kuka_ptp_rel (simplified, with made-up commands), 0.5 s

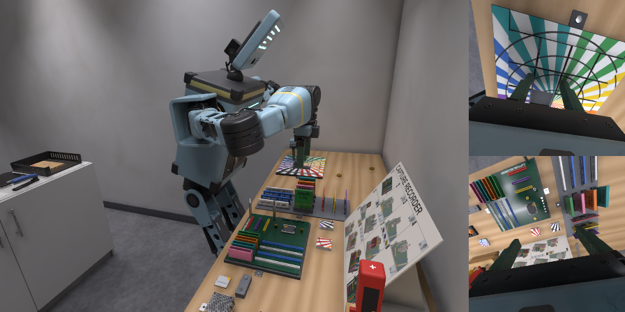R joints 112 45 -81 120 -81 99 -104, 396 -182 278, -1 0 -100, 0 100 0, 110. L joints 49 96 -70 126 69 -55 -50, 259 456 31, 0 -1 -100, 100 6 0, 55. Torso joints 471. Base. Camera 547 -1048 602, -41 85 -34, 91 41 -6

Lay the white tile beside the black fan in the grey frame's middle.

R: PTP_REL {A1 -0.36, A2 2.05, A3 0.03, A4 0.18, A5 -0.34, A6 0.00, A7 0.58}
R: GRIP(70.0)
L: PTP_REL {A1 0.59, A2 1.30, A3 0.89, A4 1.25, A5 1.36, A6 -0.93, A7 -0.36}
L: GRIP(53.8)
